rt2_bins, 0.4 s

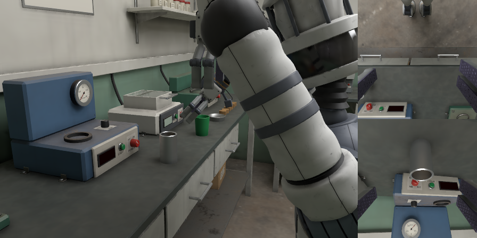R 457 -315 168, 65 14 -74, -19 98 2, 120. L 281 2 324, 0 0 -100, 0 100 0, 120. Camera 88 660 418, 37 -90 -25, -93 -38 -1

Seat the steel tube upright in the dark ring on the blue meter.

0 137 135 110 130 107 133 0 128 128 128 128 128 128 0
